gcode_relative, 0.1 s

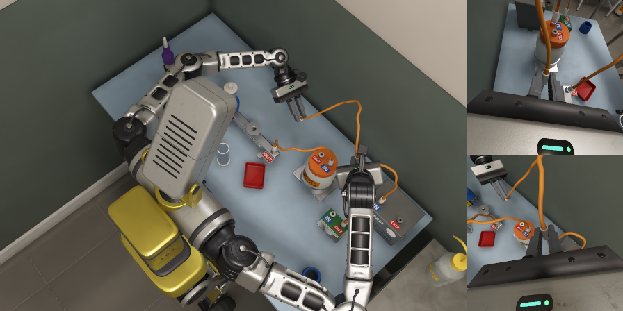R 484 -234 1134, 63 41 -66, 73 -61 31, 13. L 550 28 953, -16 -78 -60, -98 20 1, 13. Base. Camera -136 -416 2343, 28 31 -91, 75 -66 0

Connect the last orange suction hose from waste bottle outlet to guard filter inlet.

T1 G91 G1 X-11.2 Y-6.1 Z-6.3 A3.5 B-0.8 C-1.3 S0.2
T2 G91 G1 X-2.3 Y-13.1 Z6.6 A-2.7 B0.5 C-0.5 S0.3
